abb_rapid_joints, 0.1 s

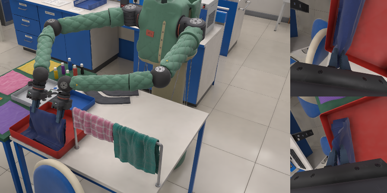R joints 84 47 -93 85 70 -63 -46, 971 -341 163, 41 0 -91, -91 1 -41, 9. L joints 82 6 -90 68 61 -75 155, 971 -161 163, 40 0 -92, -92 0 -40, 8. Torso joints 730. Base. Camera 1940 863 1242, -74 -38 -56, -48 87 4
T_ROB_R: MoveAbsJ [84.1,47.2,-93.4,85.2,69.6,-63.2,-46.2], vmax, fine, tool0;
T_ROB_R: g_MoveTo 9.5;
T_ROB_L: MoveAbsJ [82.0,6.2,-90.2,67.9,61.0,-74.9,155.4], vmax, fine, tool0;
T_ROB_L: g_MoveTo 8.1;
Set_torso [730.5];
Set_base [0.0,0.0,0.0];

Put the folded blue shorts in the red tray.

T_ROB_R: MoveAbsJ [83.0,48.3,-93.6,87.2,68.8,-63.0,-45.0], vmax, fine, tool0;
T_ROB_R: g_MoveTo 5.4;
T_ROB_L: MoveAbsJ [80.9,7.0,-90.5,70.3,60.0,-75.3,157.2], vmax, fine, tool0;
T_ROB_L: g_MoveTo 4.5;
Set_base [0.1,0.0,0.0];
